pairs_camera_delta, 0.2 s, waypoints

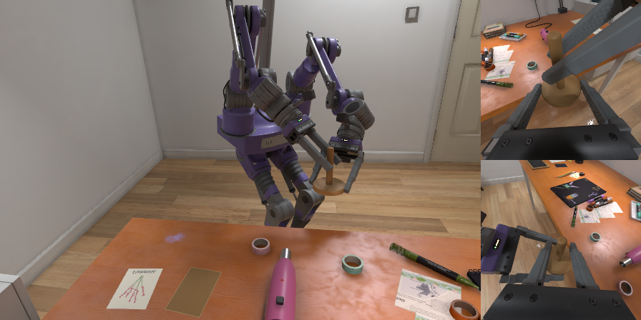R 221 7 740, 63 74 -24, -65 35 -67, 36. L 225 59 769, -47 78 -42, -81 -18 56, 79. Camera 464, -7 -91 -40

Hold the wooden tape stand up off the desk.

R: position x=+0 y=+0 z=+0 rotation rx=+0.1 ry=+0.0 rz=+0.1 grip=+1 | L: position x=+0 y=+0 z=+0 rotation rx=-0.1 ry=-0.1 rz=+0.0 grip=-10
